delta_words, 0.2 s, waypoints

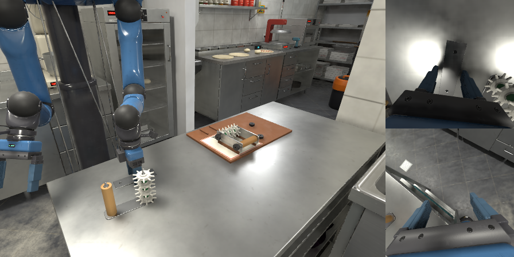R -480 412 470, -5 85 -53, -100 0 9, 94. L -199 497 621, 0 100 0, 53 0 -85, 54. Base. Camera 509, 0 45 89, 100 -1 0

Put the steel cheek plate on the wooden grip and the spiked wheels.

R right 0 L up 1 close 20 B500500500
